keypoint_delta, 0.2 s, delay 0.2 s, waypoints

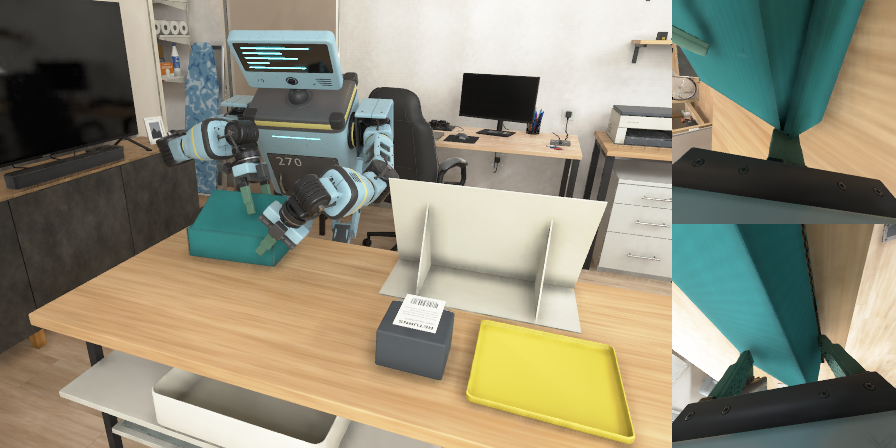R -201 435 1203, 25 91 -33, 36 24 90, 90. L -181 497 1070, -61 76 20, 73 65 -22, 0. Base. Camera 1350, 0 37 93, 100 -1 0

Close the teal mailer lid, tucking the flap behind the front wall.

R506502509500507496509500532 L500500500 B500500500
